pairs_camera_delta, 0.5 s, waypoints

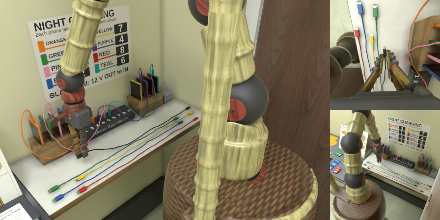R -288 144 992, -1 86 51, -74 -35 57, 9. Base. Camera 695, 0 -86 -51

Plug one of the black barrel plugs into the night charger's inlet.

position x=+4 y=-117 z=+26 rotation rx=+8.9 ry=+5.8 rz=-6.8 grip=-1 | base forward=+0 left=+0 turn_left=+0.0
